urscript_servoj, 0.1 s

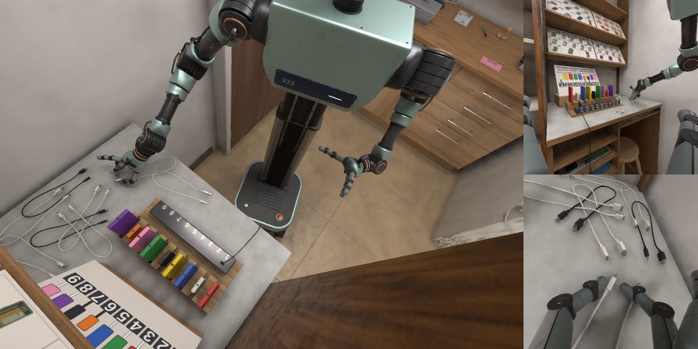R joints -16 36 80 -12 -34 132, 432 -591 890, 55 -50 -67, -36 -87 35, 57, tips 0 -13 145, 12 103 128, -12 19 147. L joints -54 22 95 147 -76 -60, 165 169 1045, 56 -80 20, -81 -58 -5, 126, tips 0 96 132, 12 -103 128, -12 -103 128. Torso joints 906. Base. Camera 673 -34 1848, -44 -3 -90, -32 94 12
servoj([-0.2828, 0.6272, 1.3993, -0.2090, -0.5995, 2.3097]) # right
rq_move(140) # right
set_thumb([0.000, -0.013, 0.145]) # right
set_index([0.012, 0.103, 0.128]) # right
set_middle([-0.012, 0.019, 0.147]) # right
servoj([-0.9394, 0.3819, 1.6600, 2.5594, -1.3266, -1.0554]) # left
rq_move(0) # left
set_thumb([0.000, 0.096, 0.132]) # left
set_index([0.012, -0.103, 0.128]) # left
set_middle([-0.012, -0.103, 0.128]) # left
set_torso([0.906])
set_base([0.000, 0.000, 0.0000])

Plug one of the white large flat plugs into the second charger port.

servoj([-0.2657, 0.6109, 1.3608, -0.2255, -0.5734, 2.3082]) # right
set_base([0.000, 0.000, -0.0003])
